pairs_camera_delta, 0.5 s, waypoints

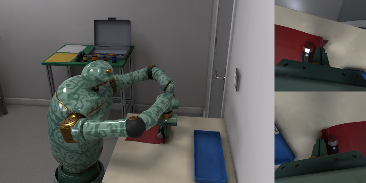R 160 234 1554, 9 90 43, -98 1 19, 1. L 190 156 1709, 9 90 42, 98 0 -19, 2. Base. Camera 933, -3 -90 -44

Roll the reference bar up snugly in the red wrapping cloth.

R: position x=-60 y=-15 z=+4 rotation rx=-2.0 ry=+4.4 rz=-9.0 grip=+1 | L: position x=-63 y=-14 z=+6 rotation rx=-1.4 ry=+4.4 rz=-9.0 grip=+3 | base forward=+0 left=+0 turn_left=-0.1
